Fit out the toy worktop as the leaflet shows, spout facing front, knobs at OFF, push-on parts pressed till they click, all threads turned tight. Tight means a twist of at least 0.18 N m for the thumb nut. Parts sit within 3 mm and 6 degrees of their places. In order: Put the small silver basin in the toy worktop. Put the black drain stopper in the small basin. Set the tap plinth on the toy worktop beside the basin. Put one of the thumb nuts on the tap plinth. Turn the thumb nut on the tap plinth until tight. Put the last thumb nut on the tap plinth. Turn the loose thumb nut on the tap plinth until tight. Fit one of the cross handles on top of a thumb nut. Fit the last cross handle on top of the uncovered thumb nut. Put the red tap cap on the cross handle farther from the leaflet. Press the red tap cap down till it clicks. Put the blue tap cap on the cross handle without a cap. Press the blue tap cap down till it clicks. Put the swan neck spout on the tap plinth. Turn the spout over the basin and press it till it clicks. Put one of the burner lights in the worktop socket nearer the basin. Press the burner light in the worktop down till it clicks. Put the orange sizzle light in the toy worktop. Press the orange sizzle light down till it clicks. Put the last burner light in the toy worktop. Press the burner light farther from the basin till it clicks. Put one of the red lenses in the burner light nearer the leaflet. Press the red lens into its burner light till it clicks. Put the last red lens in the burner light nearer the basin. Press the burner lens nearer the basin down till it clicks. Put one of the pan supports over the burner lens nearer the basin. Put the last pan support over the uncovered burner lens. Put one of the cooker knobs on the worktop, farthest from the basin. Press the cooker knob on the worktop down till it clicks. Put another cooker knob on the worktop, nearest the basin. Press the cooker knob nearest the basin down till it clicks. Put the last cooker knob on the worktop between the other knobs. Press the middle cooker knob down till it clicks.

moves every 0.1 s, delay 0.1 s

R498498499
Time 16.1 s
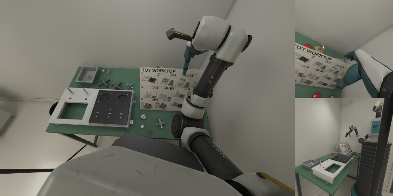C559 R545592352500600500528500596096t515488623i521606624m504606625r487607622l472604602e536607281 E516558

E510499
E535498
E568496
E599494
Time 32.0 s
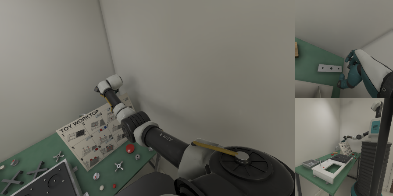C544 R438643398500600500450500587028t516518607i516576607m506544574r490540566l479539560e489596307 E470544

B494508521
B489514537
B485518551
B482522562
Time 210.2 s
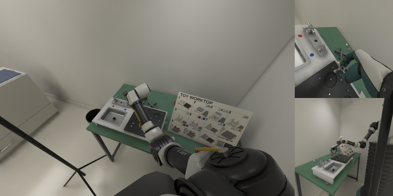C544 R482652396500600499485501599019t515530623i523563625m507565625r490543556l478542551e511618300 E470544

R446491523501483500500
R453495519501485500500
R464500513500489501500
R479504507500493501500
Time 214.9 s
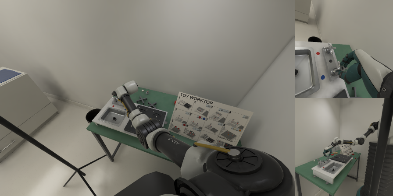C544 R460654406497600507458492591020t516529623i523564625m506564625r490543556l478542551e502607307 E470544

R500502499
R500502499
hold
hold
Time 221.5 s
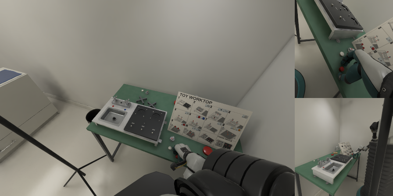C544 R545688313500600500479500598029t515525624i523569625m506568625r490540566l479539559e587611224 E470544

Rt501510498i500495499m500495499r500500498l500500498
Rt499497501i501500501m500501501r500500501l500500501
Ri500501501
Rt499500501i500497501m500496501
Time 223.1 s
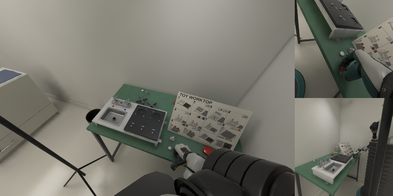C544 R545687313500600500479500598010t515534624i524558625m506559625r490540563l479539557e588610224 E470544

R495471522500497500500i499495499
R492463537500495499500r500500497l500500498
R491464545500494499500t501509497l500500498
R489467550500494500500i499495498r500501497l500500498
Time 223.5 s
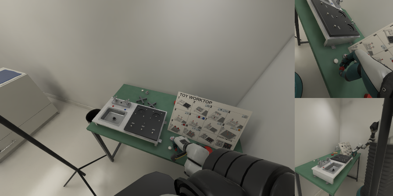C544 R543676324500600500474500596010t515533624i524557626m506558625r490540560l479539554e597606240 E470544

R489469551500494500500l500501498
R489468551500494500500
R490468549500494499500r499501499l500501499
R490468550500494499500
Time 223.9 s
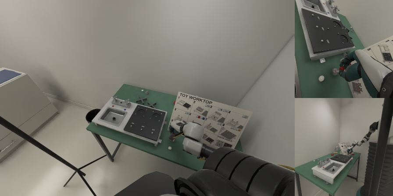C544 R540664343500600500466500594010t515533624i524557625m506558625r490541557l479540552e603599264 E470544

R490469550500494500500
R490469551501494500500t500509497r500501499l500501499
R490469550501494500500
R490472544500494500500t500510497r500501499
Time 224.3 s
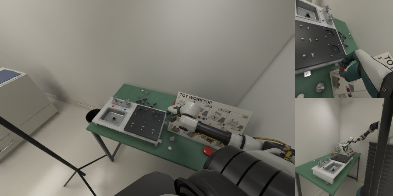C544 R537652363500600500458500591010t515533624i524557625m506558625r490542556l478541551e599599280 E470544

R492478534500495500500t501511497i499495498m500494498r500501499
R495486521
R497493510
hold
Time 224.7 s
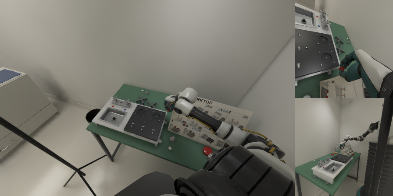C544 R535646373500600500454500589009t515534624i524557625m506558626r490543556l478541551e593603286 E470544

hold
hold
R499499499
B501500501
B505499507
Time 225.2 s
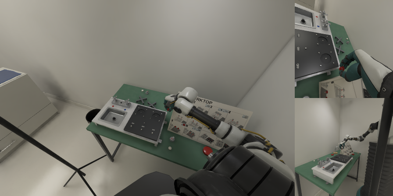C544 R535646373500600500454500589009t515534624i524557625m506558626r490543556l478541551e593603286 E470544

B513497519
B522495534
B531494548
B538493558
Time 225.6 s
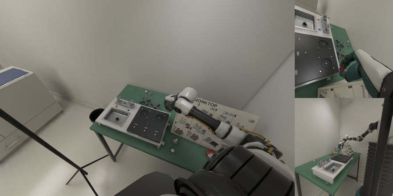C544 R534646374500600500454500589009t515534624i524557625m506558626r490543556l478541551e590604292 E470544

B544492566
B548492572
B549492575
B547492573
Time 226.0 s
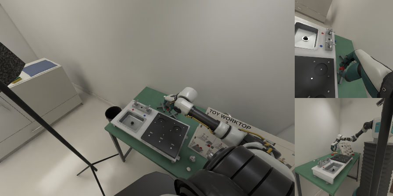C544 R534646373500600500454500589009t515534624i524557625m506558626r490543556l478541551e590603291 E470544

B545492570
B541493562
B535494553
B527495542
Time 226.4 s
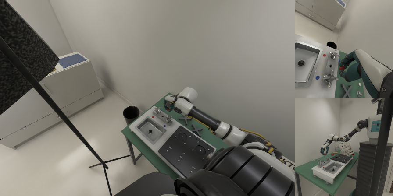C544 R535646372500600500454501589009t515534624i524557625m506558626r490543556l478541551e591603288 E470544

B517496527
B508498513
hold
hold
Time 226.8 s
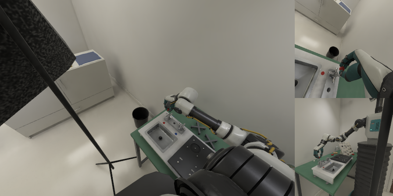C544 R535646372500600500454501589009t515534624i524557625m506558626r490543556l478541551e595602284 E470544

hold
hold
hold
hold
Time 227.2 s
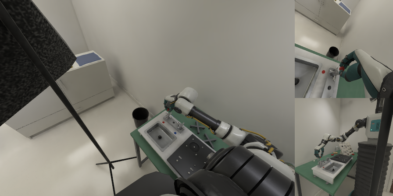C544 R535646373500600500454500589009t515534624i524557625m506558626r490543556l478541551e593603287 E470544

hold
hold
hold
R501503497
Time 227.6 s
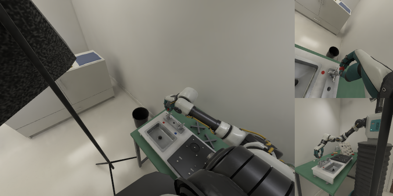C544 R535646373500600500454500589009t515534624i524557625m506558626r490543556l478541551e593603286 E470544

R503509496
R504513495500501501500
R503512496
R501510498
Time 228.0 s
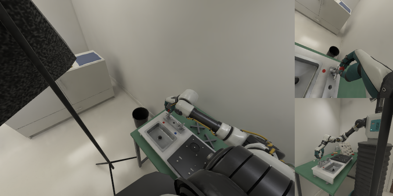C544 R536650371499600500455500589009t515534624i524557625m506558626r490543556l478541551e594603284 E470544

R499508499
R499506500
R499505500
R499503500
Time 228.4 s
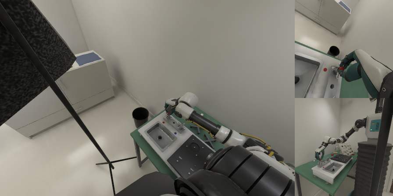C544 R537653371499600500455500589009t515534624i524557625m506558626r490543556l478541551e592606282 E470544

R499503499
R499503499
R499503499t502511497i499494498m500493497
hold
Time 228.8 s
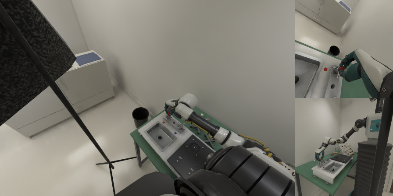C544 R536655371499600500455500589009t515534624i524557625m506558626r490543556l478541551e591607282 E470544

hold
hold
Rt501506498i499497499m500497498
R499498499t499500500i499500500m499500500
Rt500498500i500502500m500502500
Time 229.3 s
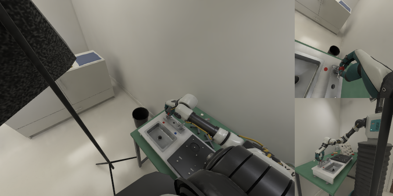C544 R536655371499600500455500589011t515533624i524558625m506559625r490543556l478541551e591608282 E470544

R499496499t500496500i500504500m500504500
R499489499t500490500i500512500m500512500r500499502l500499501
R498483502i500513500m500513499r500497503l501497503
R495485513501500499500t500494500i500509500m500508500r500498506l501498505
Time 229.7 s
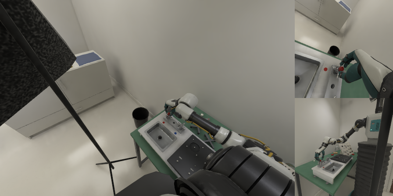C544 R537652371499600500455500589029t515525624i524568625m506569625r490541557l478540552e593605283 E470544

R492492523i500503500r500499504
R491499519m500499500r500500503
R494502509r500500502l500501503
R498505501r500500502l500500504
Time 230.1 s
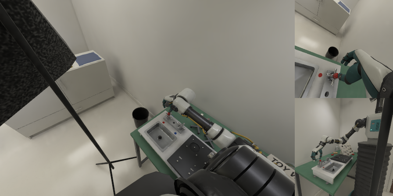C544 R534651378500600500455500589034t515523624i524571625m506571625r490540562l479539556e585611286 E470544

R500507499r500500502
R501511498r500500502
R501517497r500500502
R501518498499500500500r500500502
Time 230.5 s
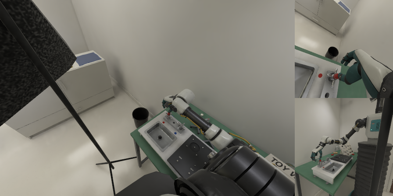C544 R534653379500600501455499589032t515525623i524571625m506571625r490540565l478539560e584612287 E470544

hold
Rt501496502
Rt501496502
Rt501496503
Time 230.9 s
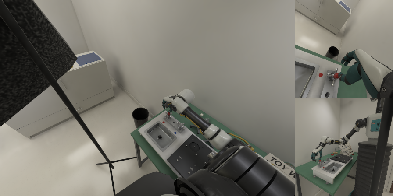C544 R535653379500600500454500589032t515524623i524571625m506571625r490540566l478539560e583613288 E470544

hold
R501515498t501493502i500502500m500502500
R500509499t501492502
R500502499i500502500m500502500
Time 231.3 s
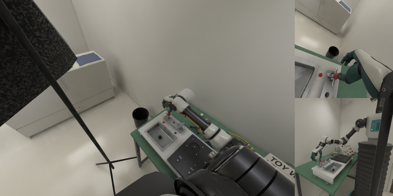C544 R535653379500600500454501589034t515524624i524572625m506572625r490540566l478539560e584612288 E470544

R499496499t501491501
R501493499501499500500t501491501
R510496505501493501500t500494500
R519504513499487503500t499502499
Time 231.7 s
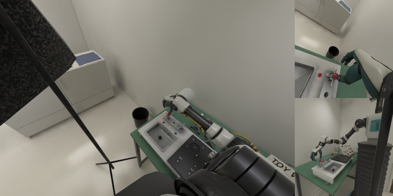C544 R536651378500600499452500588044t516515626i524573625m506573625r490540566l478539560e586609287 E470544

R525515518498484503500t499505499
R525522520498482504500
R524528519498481503500
R521529518498481503500
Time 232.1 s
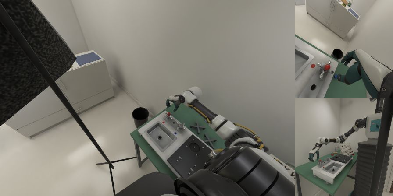C544 R546660386496600496433500574039t515519625i524573625m506573625r490540566l478539560e586605294 E470544

R516531513497482503500
R511532509498483503500
R506529504498487502500
R502524501499491501500
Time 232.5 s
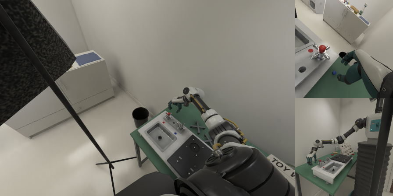C544 R551672390493599491418499558039t515520625i524573625m506573625r490540566l478539560e573607304 E470544

R500514499
R500506498
hold
hold
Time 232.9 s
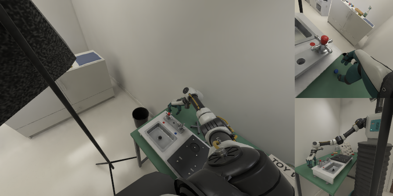C544 R551677390493599490416500555039t515520625i524573625m506573625r490540566l478539560e569607307 E470544

hold
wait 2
R501497498
R501497497
hold
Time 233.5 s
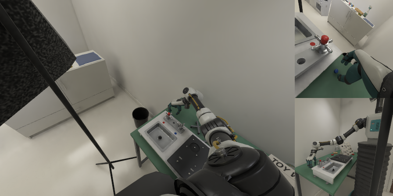C544 R551676390493599490416500555039t515520625i524573625m506573625r490540566l478539560e569607307 E470544

hold
hold
R498511498t500506500i500495500m500495500
R497523497500499499500
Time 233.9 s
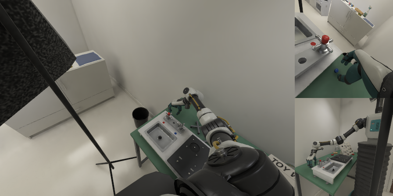C544 R551677390493599490416500555037t515521625i524572625m506572625r490540566l478539560e569607307 E470544

R496527496t500502500i500498500m500498500
R497519497t500505499i500497500m500498500r500500499l500500499
R498512497t500501500i500499500r499500500l501500500
R498507497r500500501
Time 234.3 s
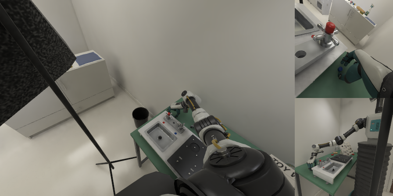C544 R550687389494599490416500554027t515526624i524568626m506568625r490540565l479539559e562607311 E470544

R499502497r500500501
hold
hold
hold
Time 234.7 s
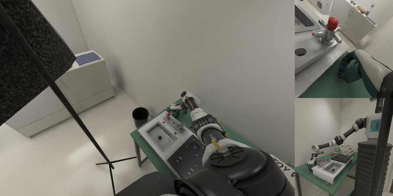C544 R550688389494599490416500554028t515525625i524568625m506568625r490540566l479539560e560607312 E470544

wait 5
Rt500506500i500495500m500495500
hold
Rt500506500i500494500m500495500
Rt500506500i500494500m500495500
Rt500506500i500494500m500495500
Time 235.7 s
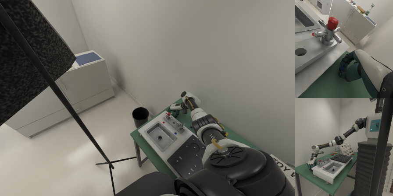C544 R550688389494599490416500554016t515531625i524562626m506563625r490540566l479539560e561607312 E470544

Rt500506500i500494500m500495500
Rt500501499i500499499m500495500
Rt500506498i499497499m500499499r500500499
Rt501511496i499495498m500498498r500500498l500500498
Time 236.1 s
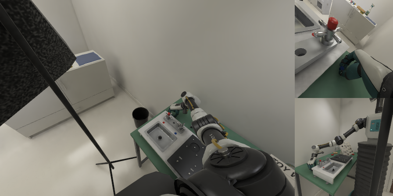C544 R550688389494599490416500554011t515533625i524559626m506558626r490540566l479539560e561607312 E470544

Rt501514496i499494498m500497498r500500497l500500497
R499495498t501510497i499495498r500500497
R499491498m500496498r500500497l501500497
R507482496500498500500r500500497
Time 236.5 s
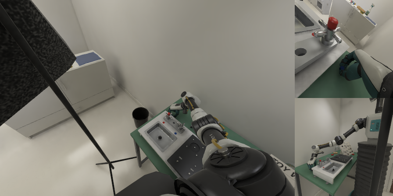C544 R550688389494599490416500554010t515535624i524559626m506560625r490540563l479539557e561607311 E470544

R519472494500493500500i499494499r500500497l501501498
R531463489500486500500r500500497l500500498
R537457483500478500500t502510497i498494498m500495498l500500498
R533454473500471500500i498493498r500501497l500500498
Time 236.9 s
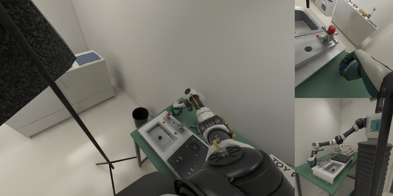C544 R559677386495599489410501543010t515535624i525559626m506559625r490540560l479540554e571603309 E470544

R520454463500466500500t502512497l500501498
R504456454500464500500
R490458449499464500500t502512496i499493497r499501499l500501499
R480463446499466500500m500494498l500501499
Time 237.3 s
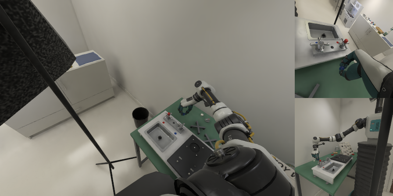C544 R565661373501599489400501500009t515535625i524559626m506559625r490541557l479541552e587596302 E470544

R473468445499467500500r500501499
R473477451499473501500
R477488462499480501500
R485496477499489501500r499502499
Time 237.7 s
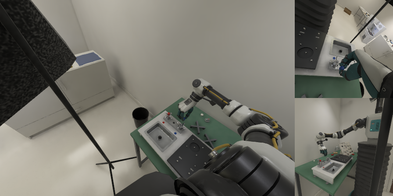C544 R556650354506599490408501461009t515535624i525559625m507559625r490542556l478541551e598586297 E470544

R492500489499495501500
hold
hold
hold
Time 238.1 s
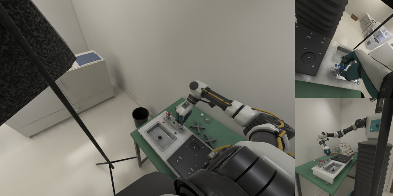C544 R554650350505599490411500454009t515535624i525559625m507559625r490543556l478541551e598587296 E470544

hold
hold
R499499500
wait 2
R499499500
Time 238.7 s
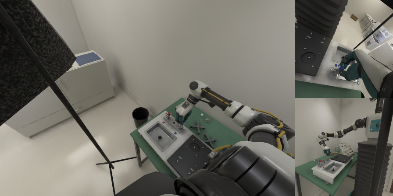C544 R554650350505599490411500455009t515535624i525559625m507559625r490543556l478541551e597587296 E470544

hold
hold
R499503501500500499500
R500508502
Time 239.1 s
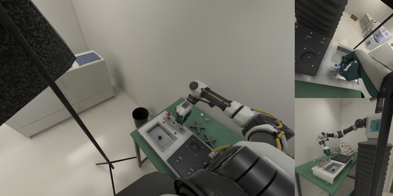C544 R554650350505599490411500455009t515535624i525559625m507559625r490543556l478541551e597588296 E470544

R500509501
R500505500
R499503499
R499502499t503512496m499494497
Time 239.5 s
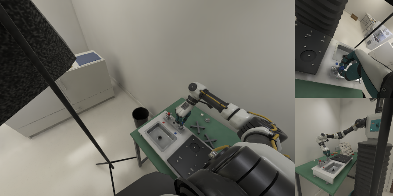C544 R554654351506599489411501455009t515535624i525559625m507559625r490543556l478541551e595592296 E470544

R499503498
R500502499
R500501499
hold
